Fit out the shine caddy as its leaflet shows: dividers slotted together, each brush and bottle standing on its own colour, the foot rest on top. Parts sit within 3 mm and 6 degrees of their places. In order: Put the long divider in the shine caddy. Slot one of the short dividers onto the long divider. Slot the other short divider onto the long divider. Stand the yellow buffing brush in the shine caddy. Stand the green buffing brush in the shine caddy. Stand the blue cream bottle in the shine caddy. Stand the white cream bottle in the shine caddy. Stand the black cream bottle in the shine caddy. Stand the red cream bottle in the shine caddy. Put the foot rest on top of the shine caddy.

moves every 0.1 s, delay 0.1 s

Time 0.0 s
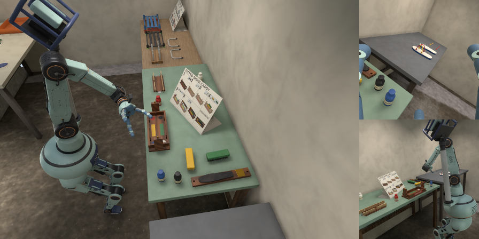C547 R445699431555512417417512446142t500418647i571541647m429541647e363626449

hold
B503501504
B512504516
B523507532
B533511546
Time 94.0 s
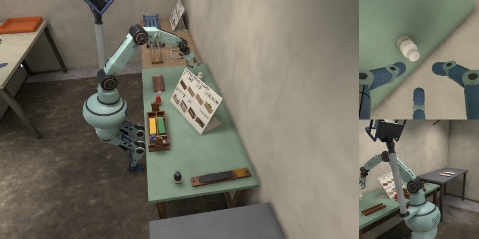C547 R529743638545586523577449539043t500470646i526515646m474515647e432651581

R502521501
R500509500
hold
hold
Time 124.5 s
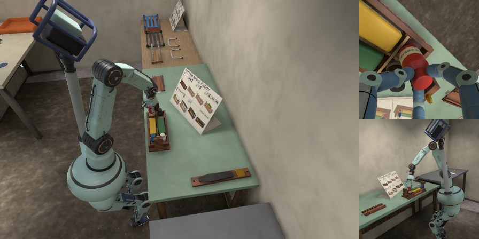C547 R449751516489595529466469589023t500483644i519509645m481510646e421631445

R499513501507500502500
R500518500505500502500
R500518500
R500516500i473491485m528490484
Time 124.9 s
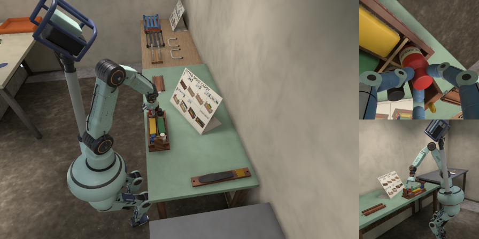C547 R449757517486593535467462587023t500483644i519509645m481510646e423633447

R500513500
R500507500
hold
hold
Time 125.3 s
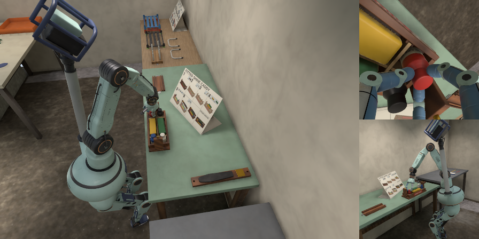C547 R449762517486593535467462587023t500484644i519510645m481511646e426635450

Rt500510495i480492490m521491489
Rt500503498i493498497m508497497
Rt500499500i501500500m499500500
R500499500t500497500i502501500m498501500
R500490500t500495500i504502500m496502500
R500479500t500490501i506504500m495504500
R499472499t500491502i505504501
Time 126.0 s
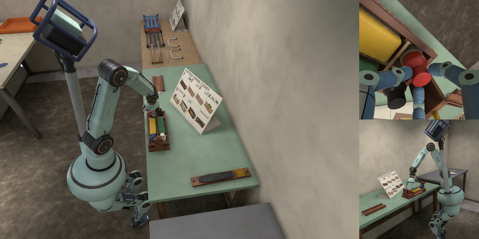C547 R449759517486593535467462587032t500479644i523511646m478512646e425634449

R499472499t500493502i502503501
R500482500
R501493501
hold
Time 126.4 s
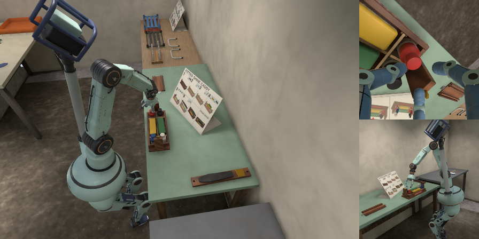C547 R448749517487593535467462587043t500471646i526515647m474515646e420630443

hold
R513500492500509501500t500493500i505503500m495503500
R527499483499519502500t500481500i516509500m484509500
R535499478499524502500t500479500i518511500m482510500
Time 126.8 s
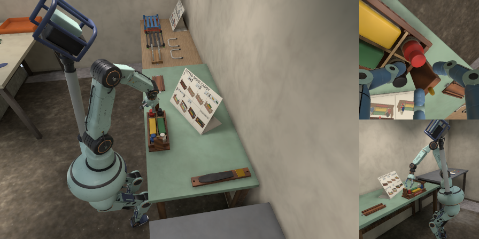C547 R452749515489593536475462589049t500467646i528516647m472517646e420630442

R536499476499525502500i514508500m486508500
R536499474499526502500t500493500
R535500472500526502500
R534500470500527502500
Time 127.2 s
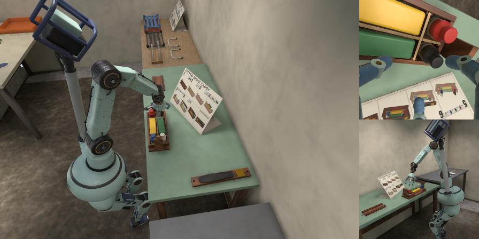C547 R468749504499593537512463592086t500449646i544525647m456525647e422630439

R531500468500527502500
R529500466500526502500
R528501464501526502500
R527501464501526502500
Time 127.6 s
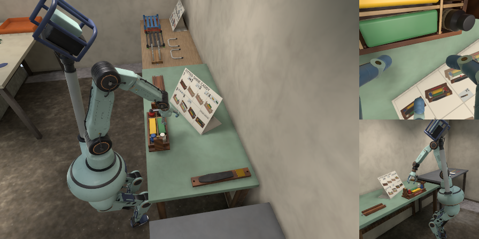C547 R482749490510593536548463580087t500448646i544526647m455526647e422629435

R526501463500527502500
R526501464501526502500
R526502465501526502500
R528502464502527502500
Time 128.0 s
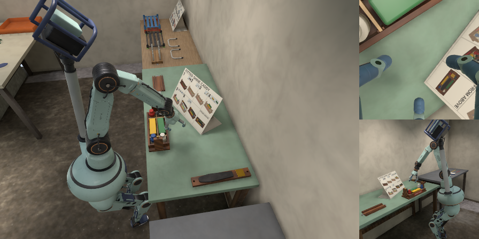C547 R494749474520592533576464554087t500448646i544526647m455526647e423629432

R530502465502526502500
R530503467502525502500
R531503467502526501500
R531503467503527501500
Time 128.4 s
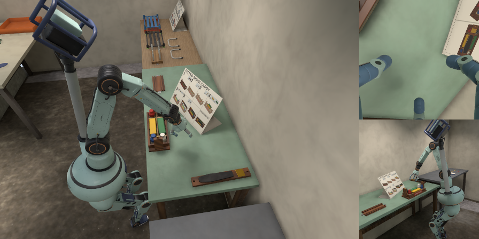C547 R508750459529592526592466520087t500448646i544526647m455526647e428630431

R531503468504526501500
R533503468504526501500
R533504467504527501500
R532504468504526500500
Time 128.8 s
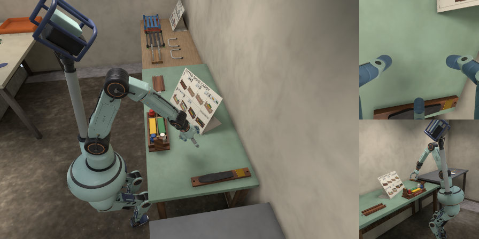C547 R522752445535592519593468481087t500448646i544526647m455526647e435633429

R532504468505526500500
R532504468505526500500
R532504468505525499500
R532505468505526499500
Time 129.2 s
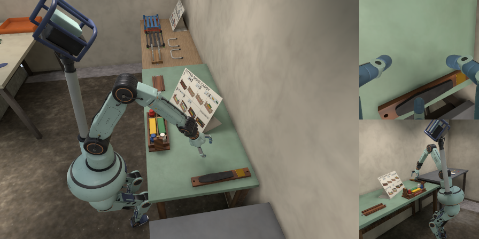C547 R536753431540591511578472445087t500448646i544526647m455526647e443638427

R532505468506526500500
R532505468506526502500
R531505469505525505500
R531505471504524508500
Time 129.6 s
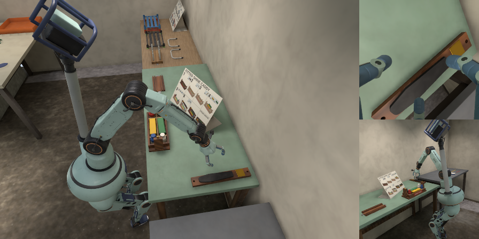C547 R550756417541591504552480417087t500448646i544526647m455526647e453645423

R530505472504523509500
R526504474504521508500
R521503479504517507500
R512502489502509504500
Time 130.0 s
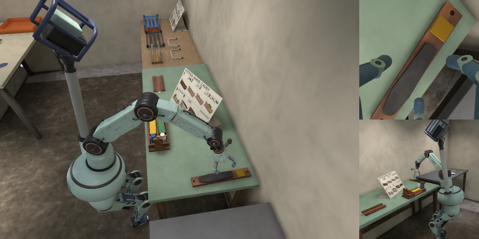C547 R562758406528596498524491403087t500448646i544526647m455526647e465657418

R504501496
R500499500500501500500
hold
hold
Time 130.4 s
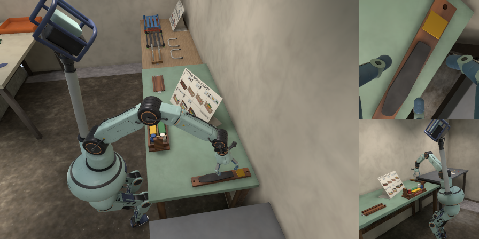C547 R564758404526597498519493402087t500448646i544526647m455526647e469661416

R497512496500500505500
R495523491501500511500
R495530489502501514500
R494531489502501514500
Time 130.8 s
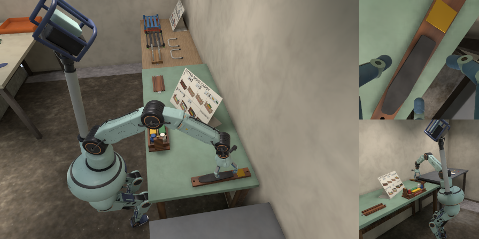C547 R562764401515599499519496402087t500448646i544526647m455526647e472666415

R495531491501500511500
R497529494500500507500
R498524497500501504500
R499520499
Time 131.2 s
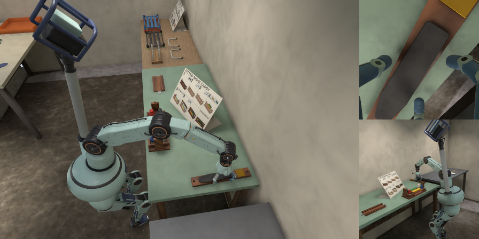C547 R560777398501600500519499402087t500448646i544526647m455526647e479680412

R500512500
R500504500
hold
hold
Rt500512500i490494500m510494500
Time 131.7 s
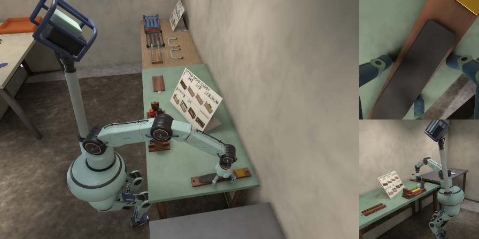C547 R560782398500600500518500402087t500448646i544526647m455526647e481683411

hold
Rt500512500i490494500m510494500
Rt500501500i497498500m503498500
Rt500504499i497497499m503497499
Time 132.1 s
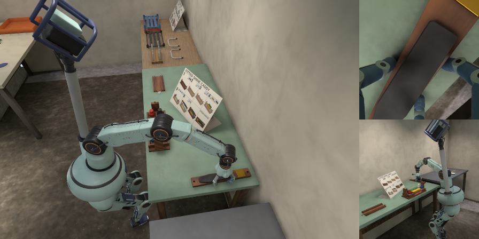C547 R560781398500600500518500402071t500455647i537522647m463522647e481683411

Rt500508498i493494498m507494498
R499492501500499499500t500510498m507493498
R498477503500498498500t500512498i493493498m507493498
R494463508499496493500
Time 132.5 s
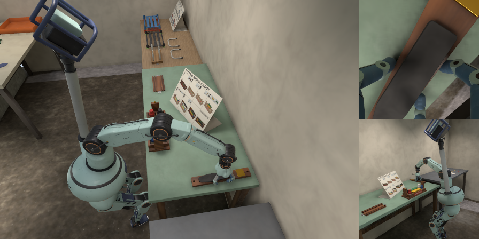C547 R560779398501600500519500402066t500455647i533521646m467521646e480682411

R487456514497492486500t500510499i496493499m504493499
R482453520496488481500i496492499
R479453523495487479500
R478455526495486480500t500511498i497492499m503492499
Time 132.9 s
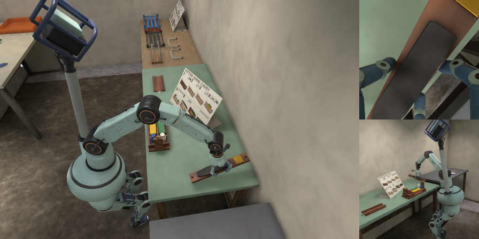C547 R555761405523597497531490406065t500455647i532520646m467520646e468659417

R476456528496485482500
R473457532496484486500i494495498m507495498
R471461535496485492500
R470466539497485497500
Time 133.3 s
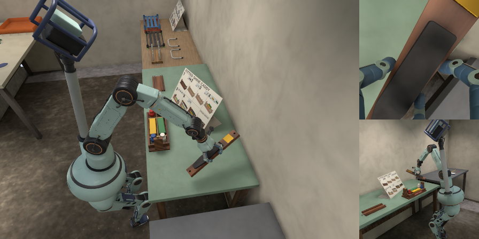C547 R545742417547588499547474416064t500455647i531520646m468520646e445639423

R468471542497485501500i496493498m503495499
R467477543497485502500
R466481545498484502500
R464486547498484502500
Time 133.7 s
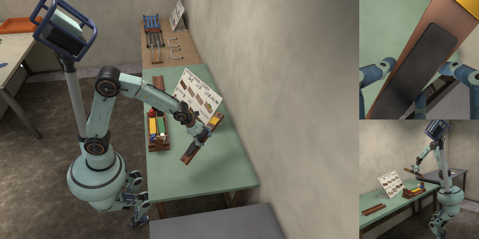C547 R530730436548588505564469430062t500455647i530521646m470520645e427630427

R465490547498485502500i497492499
R465495547498485502500
R465499547499485502500i498491499m502495499
R464501548499484502500
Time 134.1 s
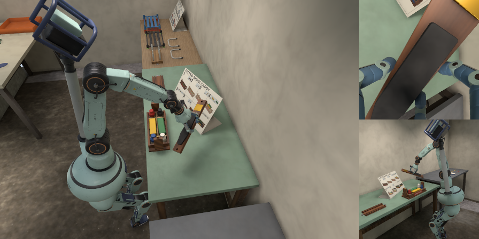C547 R515727456545589513579468448062t500455647i530521646m470520645e415626428

R464504548499484502500
R464507548499484502500
R465508547499484503500
R466509547497484506500m501495499
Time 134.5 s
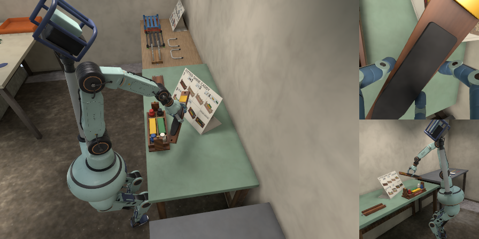C547 R498729476540589520589468468062t500455647i531520646m471520645e410625427

R465509549493484511500
R467509548490485514500
R469510546488486515500i498491498m500495499
R472510543488487515500
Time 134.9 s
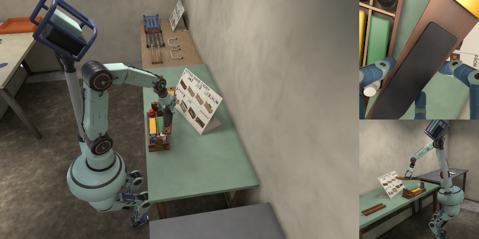C547 R483733496521596516598480493062t500455647i531520646m471520645e414626432

R475510539488488514500
R480512531490490511500
R485516522493493508500m499495500
R491514512496496505500
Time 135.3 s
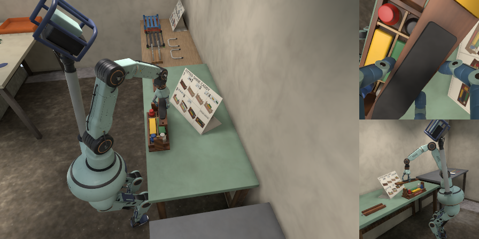C547 R472738511503600502599497511062t500455647i531520646m471520645e423632446

R496507505
hold
hold
R496500488
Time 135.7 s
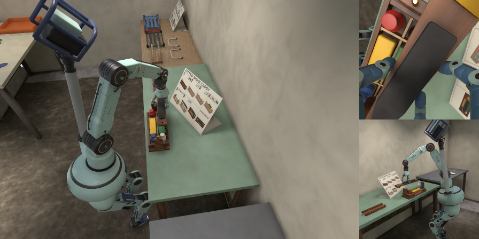C547 R470741513500600499599500513063t500455647i531520646m470520645e426635451

R492501476499499500500
R489501469m498494500
R488502469499499499500
R489502472498499499500
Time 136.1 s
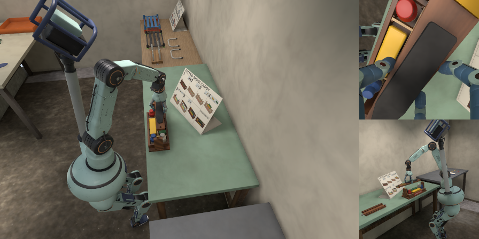C547 R467742502501600499599499514063t500454647i531520646m470520646e423632446

R491501476
R493501480
R494501485499499500500
R496502491
